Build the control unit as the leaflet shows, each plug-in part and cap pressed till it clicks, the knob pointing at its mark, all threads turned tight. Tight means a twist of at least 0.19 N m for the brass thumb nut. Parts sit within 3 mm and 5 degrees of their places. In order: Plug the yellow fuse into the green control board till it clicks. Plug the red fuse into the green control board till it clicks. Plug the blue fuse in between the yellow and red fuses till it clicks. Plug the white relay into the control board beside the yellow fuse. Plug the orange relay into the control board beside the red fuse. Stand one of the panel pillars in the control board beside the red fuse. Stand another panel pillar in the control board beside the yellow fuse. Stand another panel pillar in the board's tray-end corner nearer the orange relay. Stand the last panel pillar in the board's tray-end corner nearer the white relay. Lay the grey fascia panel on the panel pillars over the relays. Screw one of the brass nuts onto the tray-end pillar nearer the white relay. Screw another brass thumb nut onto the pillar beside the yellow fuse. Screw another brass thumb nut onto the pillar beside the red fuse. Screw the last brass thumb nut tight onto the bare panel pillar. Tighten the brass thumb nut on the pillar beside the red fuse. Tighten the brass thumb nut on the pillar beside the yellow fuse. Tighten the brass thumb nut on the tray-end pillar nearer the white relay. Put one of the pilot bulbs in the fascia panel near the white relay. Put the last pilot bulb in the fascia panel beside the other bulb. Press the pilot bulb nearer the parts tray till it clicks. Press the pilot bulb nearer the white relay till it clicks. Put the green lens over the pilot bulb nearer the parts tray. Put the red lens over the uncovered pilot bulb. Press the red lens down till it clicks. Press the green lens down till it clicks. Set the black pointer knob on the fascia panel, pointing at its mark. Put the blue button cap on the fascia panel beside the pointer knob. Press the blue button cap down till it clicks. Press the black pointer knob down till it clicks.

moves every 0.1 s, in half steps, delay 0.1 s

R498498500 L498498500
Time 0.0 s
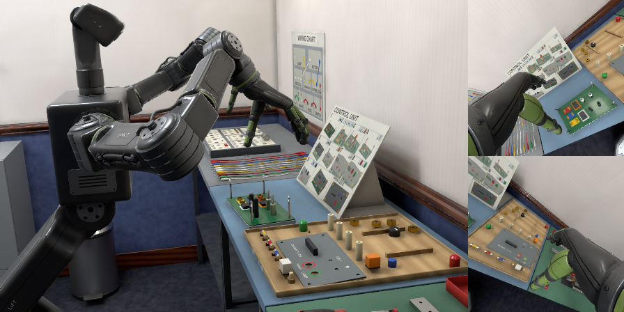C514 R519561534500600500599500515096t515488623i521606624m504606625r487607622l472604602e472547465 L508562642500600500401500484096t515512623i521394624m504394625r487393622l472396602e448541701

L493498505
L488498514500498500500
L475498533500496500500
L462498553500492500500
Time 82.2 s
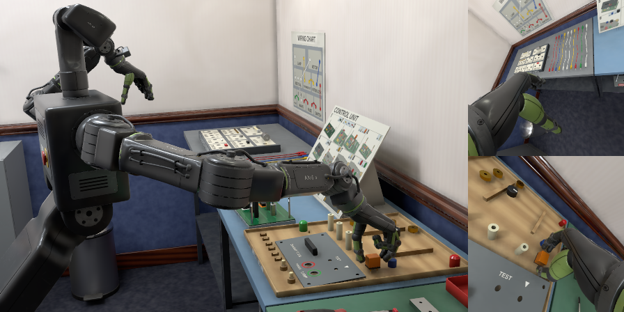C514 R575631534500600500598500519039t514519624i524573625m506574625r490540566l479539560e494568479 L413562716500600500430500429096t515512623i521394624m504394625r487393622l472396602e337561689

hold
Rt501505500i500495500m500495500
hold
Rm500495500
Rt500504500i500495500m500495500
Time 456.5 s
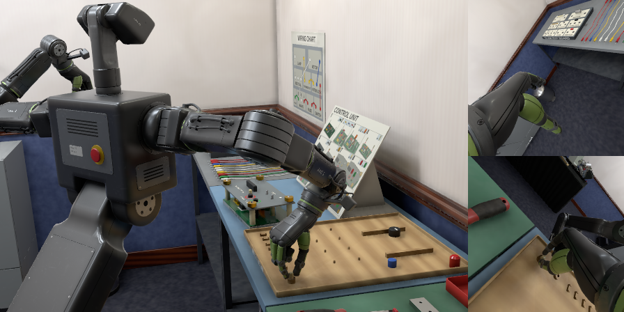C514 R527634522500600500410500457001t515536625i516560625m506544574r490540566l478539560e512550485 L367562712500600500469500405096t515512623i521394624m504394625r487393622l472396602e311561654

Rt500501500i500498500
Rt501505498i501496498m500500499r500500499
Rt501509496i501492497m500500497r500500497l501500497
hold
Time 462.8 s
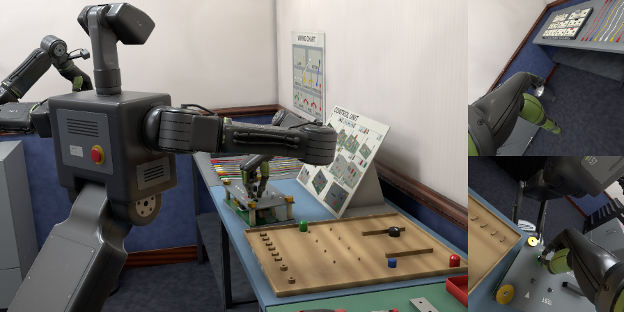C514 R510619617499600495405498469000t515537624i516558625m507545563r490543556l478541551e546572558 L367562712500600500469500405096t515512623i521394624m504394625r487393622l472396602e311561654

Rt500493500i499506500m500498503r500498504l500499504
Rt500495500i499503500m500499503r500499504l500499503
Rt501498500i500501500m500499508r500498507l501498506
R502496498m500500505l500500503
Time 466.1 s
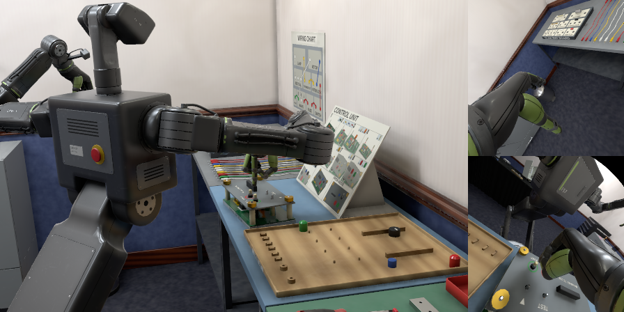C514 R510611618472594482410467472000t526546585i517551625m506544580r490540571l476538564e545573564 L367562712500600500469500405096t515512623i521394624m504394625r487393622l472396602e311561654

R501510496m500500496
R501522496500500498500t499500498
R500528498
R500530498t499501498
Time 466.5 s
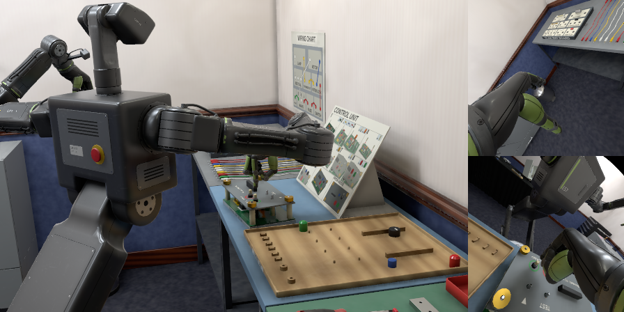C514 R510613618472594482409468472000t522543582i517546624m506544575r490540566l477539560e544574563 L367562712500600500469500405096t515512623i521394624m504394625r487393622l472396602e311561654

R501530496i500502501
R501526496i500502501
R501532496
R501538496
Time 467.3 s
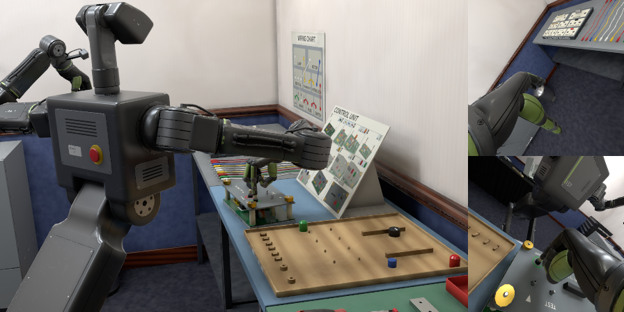C514 R510618618472594483410468472000t521544580i517547624m506544575r490540566l477539560e544577564 L366562712500600500469500405096t515512623i521394624m504394625r487393622l472396602e311561654

Ri499502501
R503538496i500500501
R503542496
R503544496i499502501
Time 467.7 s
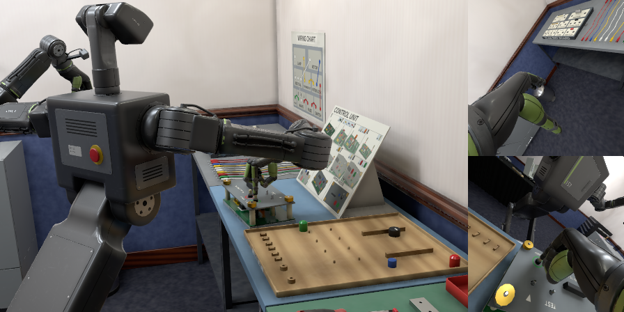C514 R510618618472594483410468472000t521544580i517547624m506544575r490540566l477539560e544577564 L366562712500600500469500405096t515512623i521394624m504394625r487393622l472396602e311561654

R503548496
hold
R506502501500500500500
Ri499503501
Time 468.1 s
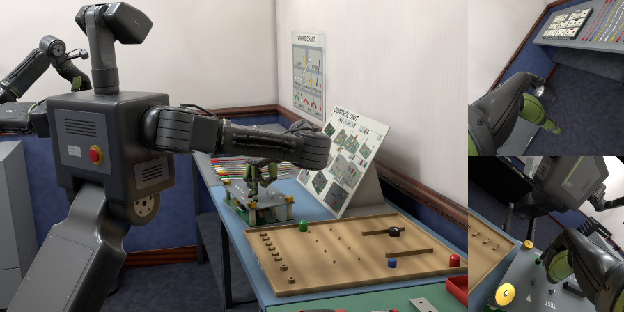C514 R510618618472594483410468471000t521544580i517547624m506544575r490540566l477539560e544577564 L366562711500600500469500405096t515512623i521394624m504394625r487393622l472396602e311561654

hold
hold
hold
R498494500
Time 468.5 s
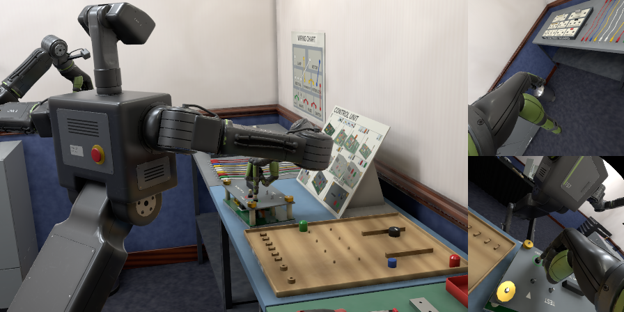C514 R511617619471594483410468472000t521544580i517549625m506544575r490540566l477539560e544577564 L367562712500600500469500405096t515512623i521394624m504394625r487393622l472396602e311561654

R497484504
R491480519i499500500
R487486534i500499500
R484496542498500498500
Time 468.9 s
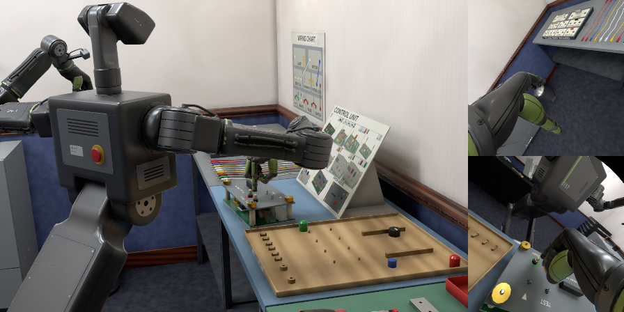C514 R510615620472594483410468472000t521544580i517550625m506544575r490540566l477539560e544576566 L367562712500600500469500405096t515512623i521394624m504394625r487393622l472396602e311561654

R484504540i500499500
R488514525e492498525
R497524508e495506507
R503528496e498508502
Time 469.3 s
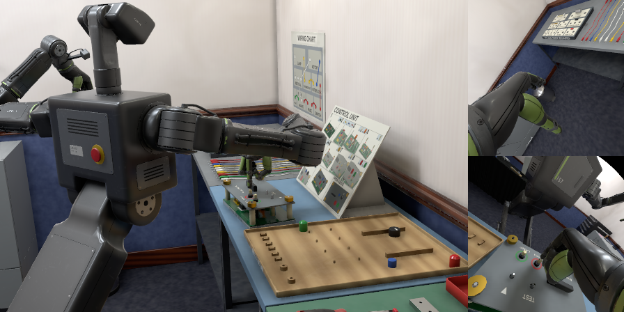C514 R506616629473594482409468472000t521544580i517548625m506544575r490540566l477539560e541576574 L366562712500600499469500405096t515512623i521394624m504394625r487393622l472396602e311561654

R501528494e498510500
R501536494
R503542496
hold
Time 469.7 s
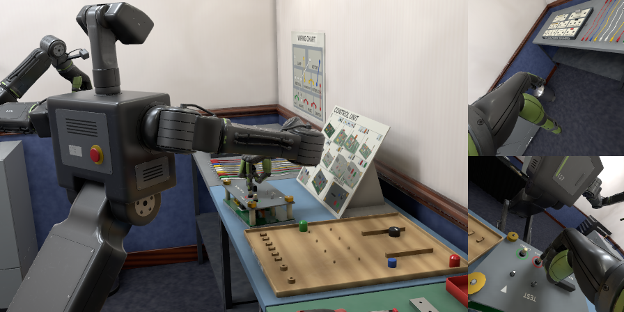C514 R506618629472594483410468472000t521544580i517547624m506544575r490540566l477539560e541577574 L366562712500600500469500405096t515512623i521394624m504394625r487393622l472396602e311561654

hold
Ri500502501
hold
R503544494i500502501
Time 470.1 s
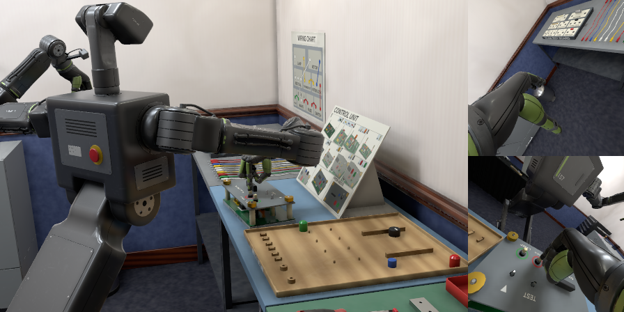C514 R506618629472594483410468471000t521544580i517547624m506544575r490540566l477539560e541577575 L366562712500600500469500405096t515512623i521394624m504394625r487393622l472396602e311561654

R503546494
R503548494
R501552494
R506502503500500500500i499502500
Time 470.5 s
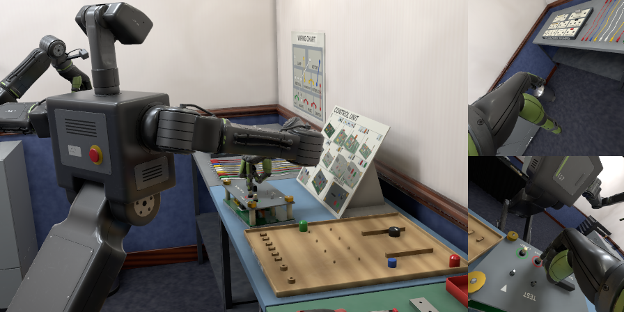C514 R506618629472594483410468471000t521544580i518548624m506544575r490540566l477539560e541577575 L366562711500600500469500405096t515512623i521394624m504394625r487393622l472396602e311561654

hold
R502506500
Ri499502501
hold
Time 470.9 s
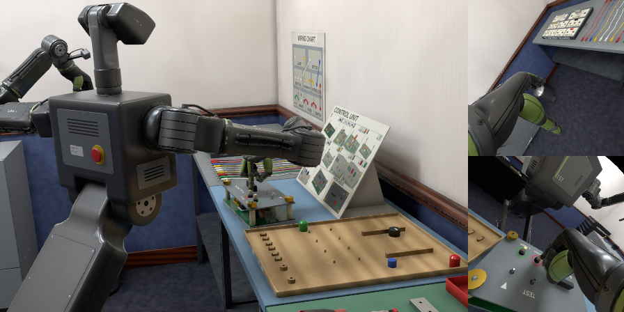C514 R507617630471594483410467471000t521544580i517547624m506544575r490540566l477539560e541577575 L367562712500600500469500405096t515512623i521394624m504394625r487393622l472396602e311561654

R499504496i499503501
R501500492i499502501
R501490490498500498500
R501472492
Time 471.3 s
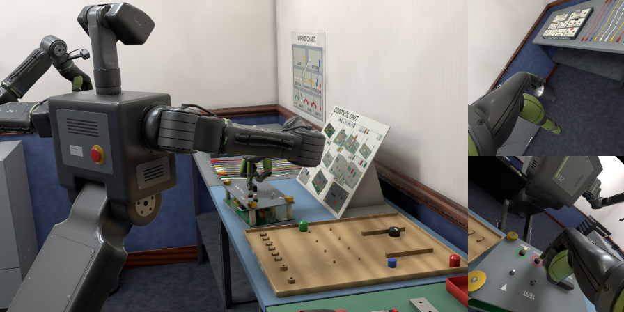C514 R507617629472594483410468472000t521544580i517549625m506544575r490540566l477539560e541577574 L367562712500600500469500405096t515512623i521394624m504394625r487393622l472396602e311561654

R499462494
R501466496i500499500
R500478498
hold
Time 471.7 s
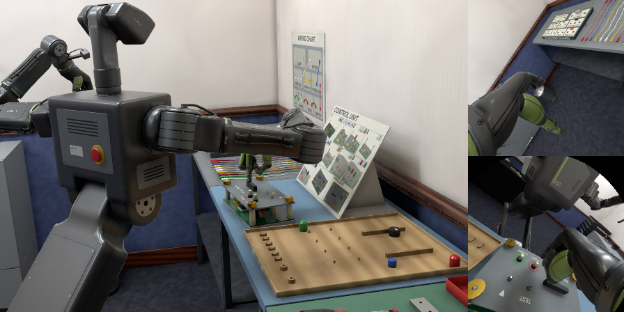C514 R507611628473595482409468472000t521544580i517549625m506544575r490540566l477539560e542575574 L367562712500600500469500405096t515512623i521394624m504394625r487393622l472396602e311561654

Ri500499500
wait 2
Ri500501501
Rt499500511i499512503m500500506
Rt497488533i500526504m499508526
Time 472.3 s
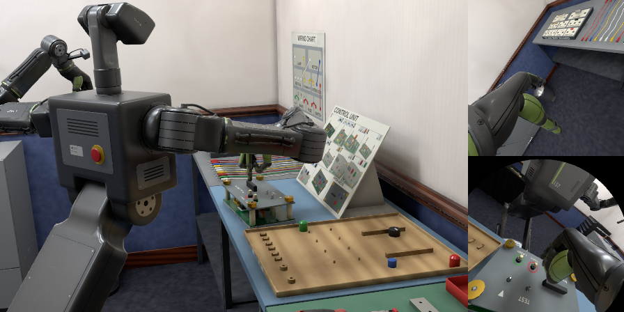C514 R507610628472594482409468472000t521544581i517549625m506544575r490540566l477539560e542574574 L367562712500600500469500405096t515512623i521394624m504394625r487393622l472396602e311561654

Rt495461543i501543503m499533546l501500499
Rt495449532i504544499m500555543
Rt497457512i504533496m501549524
Rt499477499i504514497l501500500
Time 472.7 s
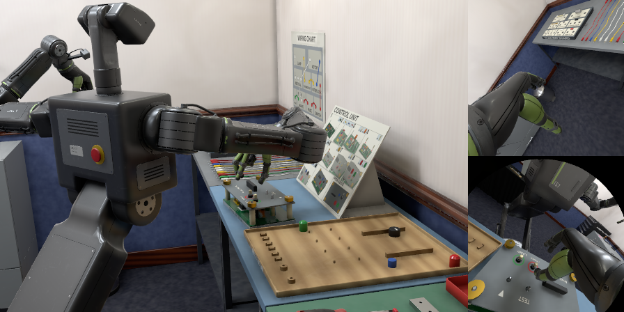C514 R507610628472594482409468472069t516503626i519592628m505583625r490540566l478539559e542574574 L367562712500600500469500405096t515512623i521394624m504394625r487393622l472396602e311561654

Rt500490497i504510497m501515499
hold
hold
hold
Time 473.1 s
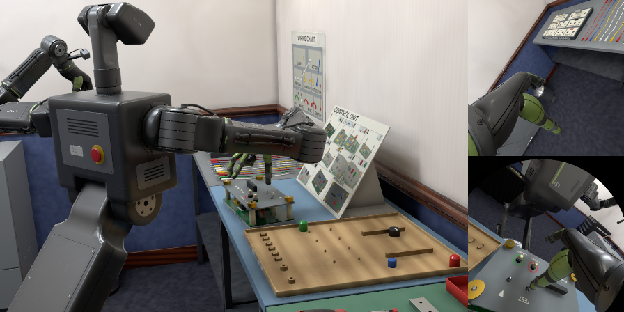C514 R507610628472594482409468472096t516488623i523601626m506605625r490540566l479539559e542574574 L367562712500600500469500405096t515512623i521394624m504394625r487393622l472396602e311561654

hold
R500484498t500504501i500501499m500496500e502488498
R503470496e504480499
R505456493502502498500
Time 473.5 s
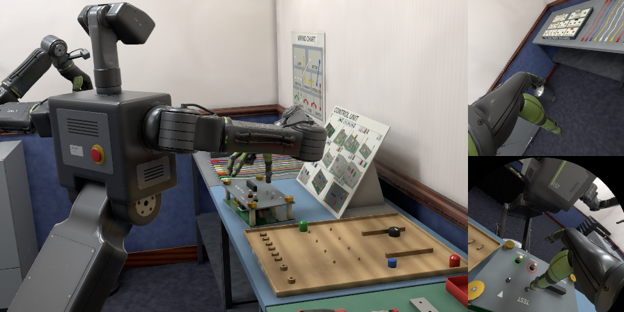C514 R507608628473595482409468472096t516489623i523601626m506604625r490540566l479539559e542574574 L367562712500600500469500405096t515512623i521394624m504394625r487393622l472396602e311561654

R508452489t499509501i500499499m500494500
R512462486500502498500t499515501i501493499m500488500
R515478484501500496500t500514501m500488500
R517488484503502496500t500512500m500488500
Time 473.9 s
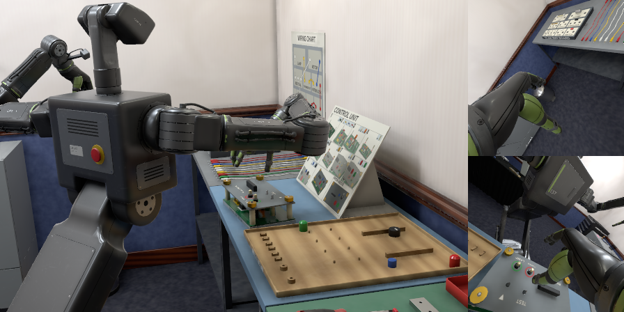C514 R509600626474595484409470473078t515501625i524594627m506594625r490540566l479539559e543569572 L367562712500600500469500405096t515512623i521394624m504394625r487393622l472396602e311561654

R517494482503502496500t500511500i500493499m500488500
R517496482t500512500i500489500m500488500
R515498482501500496500t500511500i500488500m500488500
R517498482503502496500t500509500i500489500m500490500
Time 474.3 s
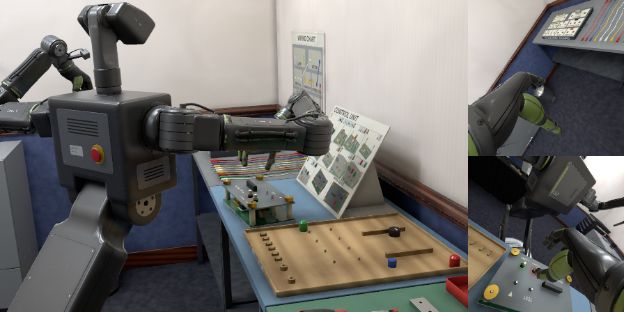C514 R512599623476596485408473473052t515515625i524584626m506580625r490540566l479539559e545568568 L367562712500600500469500405096t515512623i521394624m504394625r487393622l472396602e311561654

R517498482503502496500t500502500i500489500m500495500
R517498482t500502500i500495500m500497500
R517498482501502496500t500500499i500499500
R517500482503502496500t500506499i499499499m500496499r500501499l500500499
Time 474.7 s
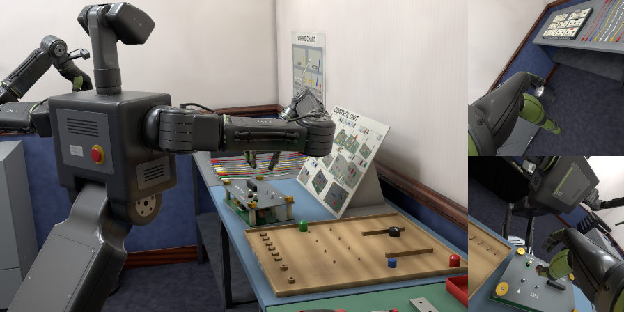C514 R516599620479597486407476474037t515520625i524573626m506572625r490540566l479539559e545568564 L367562712500600500469500405096t515512623i521394624m504394625r487393622l472396602e311561654

R517500482503502496500t500499500i500499500m499500500r500501500l500500501
R517500480503502496500t500503500i500497500m500499500l500500499e504492476
R517502478t500507499i500495500m500497500r500500497l500500498e504492476
R519504479503502496500t500500501i500499500m500501500r500500501l501500500e503494478
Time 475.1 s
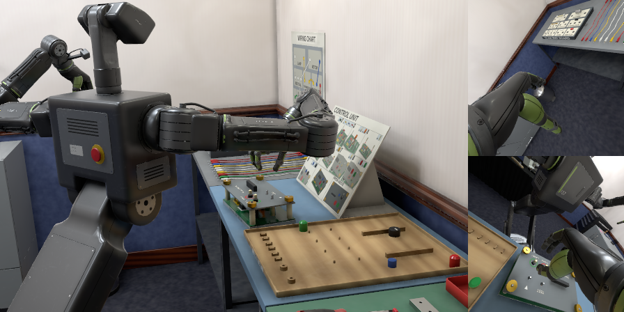C514 R520599616481598489406479475033t515523624i524572625m506571625r490541565l479539559e546567559 L367562712500600500469500405096t515512623i521394624m504394625r487393622l472396602e311561654

R521504479503502494500t500498500l500500501
R524504477503502494500r500500502
R524508473503502494500t500498500
R529514470503502494500
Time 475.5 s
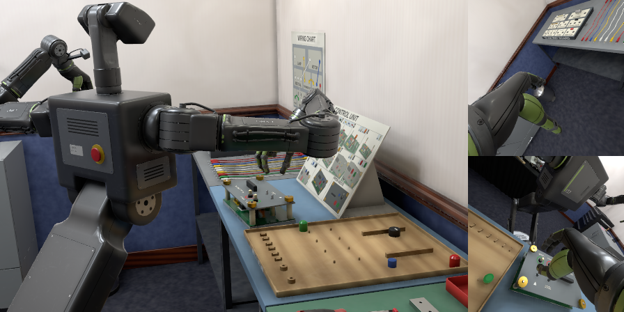C514 R524600612485598491404483476034t515523624i524571625m506572625r490541566l478539559e547566554 L367562712500600500469500405096t515512623i521394624m504394625r487393622l472396602e311561654

R534520465503504492500
R543532454505504491500
R553544445508504489500
R558554440508506487500
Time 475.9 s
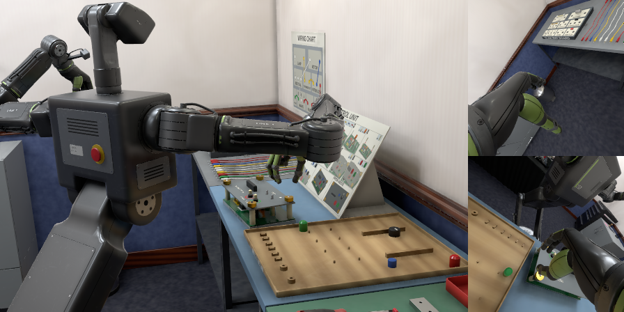C514 R533606603491599494403490478034t515522624i524571625m506572625r490540566l478539560e547567545 L367562712500600500469500405096t515512623i521394624m504394625r487393622l472396602e311561654

R558562440506506487500
R546566450505504491500
R533564467505502493500e494500471
R517552482e496504485
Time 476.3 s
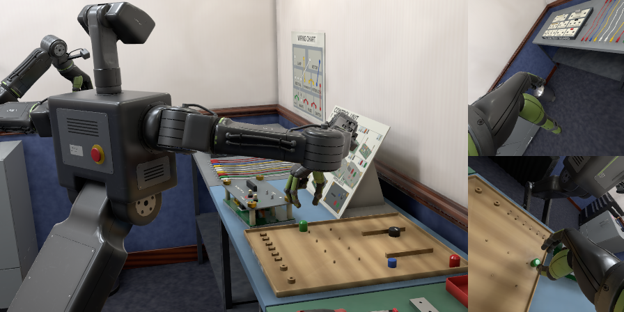C514 R544620592498600499402498481034t515522624i524571625m506572625r490540566l478539560e545568533 L367562712500600500469500405096t515512623i521394624m504394625r487393622l472396602e311561654

R507534493500502498500e498510498
R500518500e500504502
hold
hold
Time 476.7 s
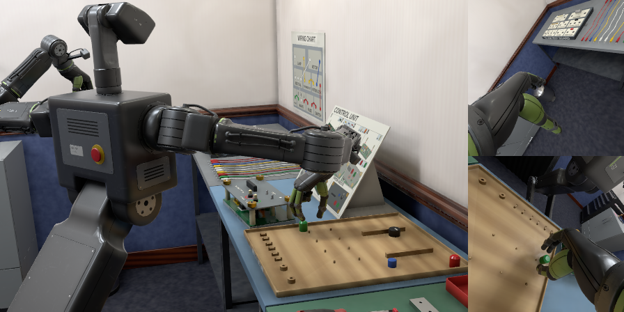C514 R546627591500600500402500482034t515522624i524571625m506572625r490540566l478539560e544569531 L367562712500600500469500405096t515512623i521394624m504394625r487393622l472396602e311561654

hold
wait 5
R495500507
R488502514
R483508522
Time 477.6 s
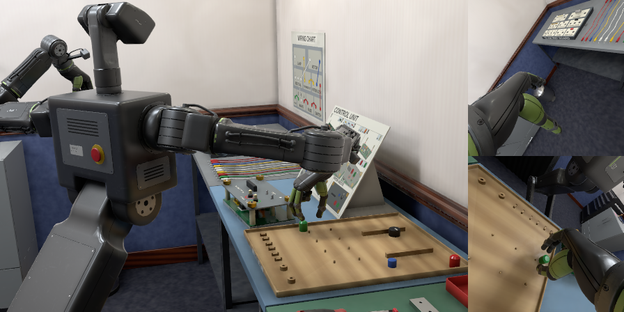C514 R545627592500600500402500482034t515522624i524571625m506572625r490540566l478539560e544569532 L367562712500600500469500405096t515512623i521394624m504394625r487393622l472396602e311561654

R480514523
R486520514
R495526503
R500526500
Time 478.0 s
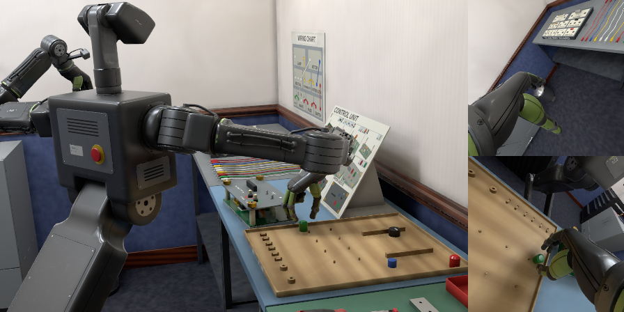C514 R542630596500600500402500482034t515522624i524571625m506572625r490540566l478539560e545571535 L367562712500600500469500405096t515512623i521394624m504394625r487393622l472396602e311561654

R500520500
R500510498
R500502498
hold
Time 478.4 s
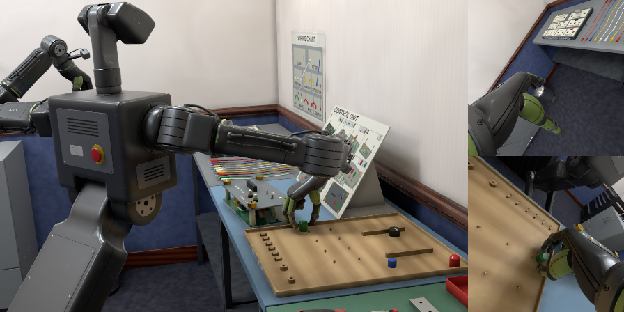C514 R542634596500600500402500482034t515522624i524571625m506572625r490540566l478539560e545572535 L367562712500600500469500405096t515512623i521394624m504394625r487393622l472396602e311561654

Rt500506500i500495500m500496500
hold
Ri500495500m500496500
Rt500505500i500495500m500496500
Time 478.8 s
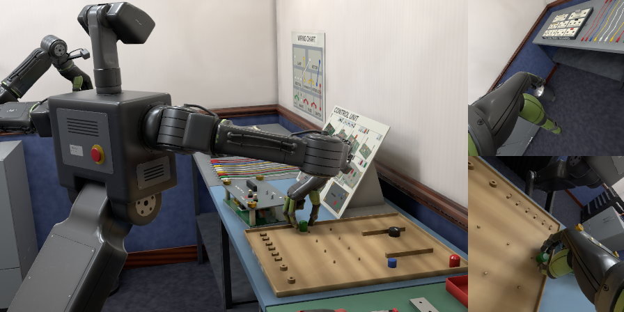C514 R542634596500600500402500482026t515527624i524567625m506568625r490540566l478539560e545572535 L367562712500600500469500405096t515512623i521394624m504394625r487393622l472396602e311561654

Rt500504500i500495500m500496500
Rt500504500i500495500m500496500
Rt500502500m500496500
Rt500500499i500500499m500496501
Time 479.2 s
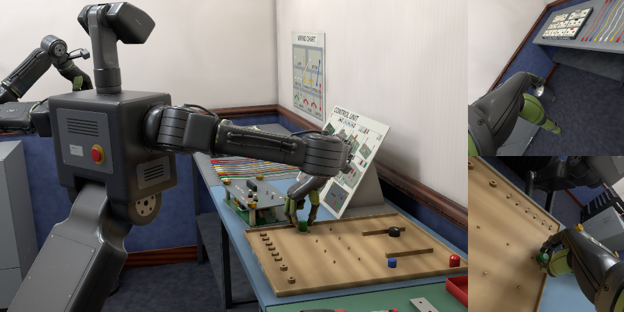C514 R542634596500600500402500482018t515530625i524563626m506564625r490540566l478539560e545572535 L367562712500600500469500405096t515512623i521394624m504394625r487393622l472396602e311561654

Rm500496500
Rm500495500
Rt501505499i499497500m500499499
Rt501510498i499495499m500498498r500500497l501500498
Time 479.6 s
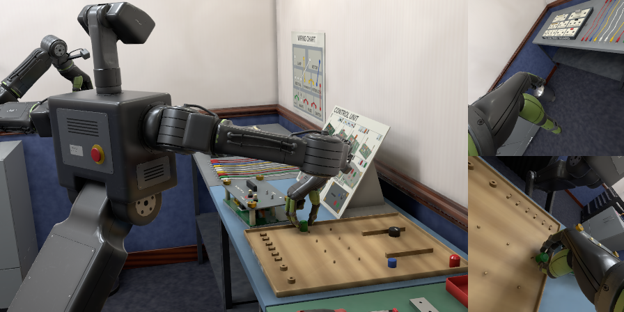C514 R542634596500600500402500482018t515529624i524563625m506560626r490540566l478539560e545572535 L367562712500600500469500405096t515512623i521394624m504394625r487393622l472396602e311561654

Rt500509499
Rr500500497l501500497
Rt501509498i499495499m500496499r500500497l501500497
Rt501510497
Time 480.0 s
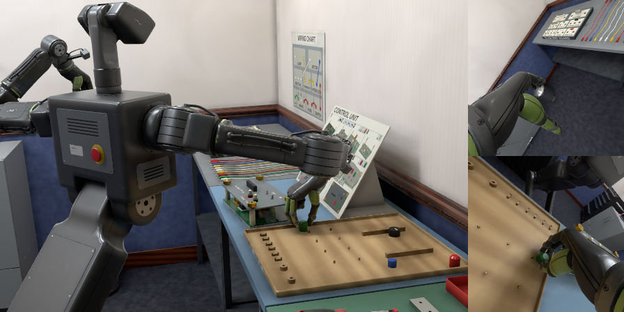C514 R542634596500600500402500482015t515531625i524562625m506561625r490540563l479539557e545572535 L367562712500600500469500405096t515512623i521394624m504394625r487393622l472396602e311561654

Ri499494499r500500497l500500498
R500498500r500500497l500500498
R500488500l500500498
R500474500r500501497l500501498
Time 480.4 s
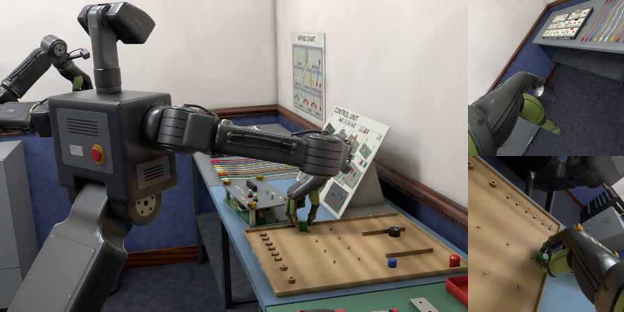C514 R542634596500600500402500482015t515532624i524562626m506561625r491540559l479539554e545572535 L367562712500600500469500405096t515512623i521394624m504394625r487393622l472396602e311561654

R500452500
R495434503
R484426512500502500500r499501499l500501499
R471424520500504500500
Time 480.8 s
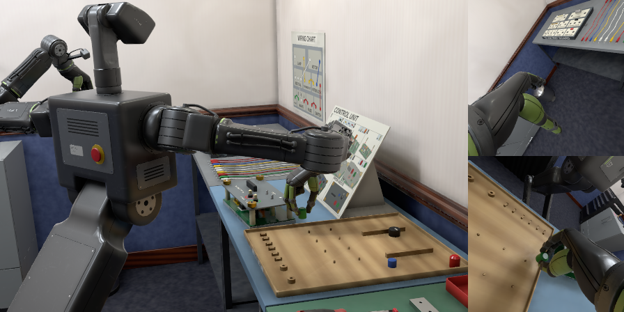C514 R541623597500600500402500482015t515532624i524562626m506561625r491541557l479540552e545570535 L367562712500600500469500405096t515512623i521394624m504394625r487393622l472396602e311561654

R453428529498506500500e506478515
R439434539498506498500r500501499l500501499
R430446548500508498500
R423460553500510500500
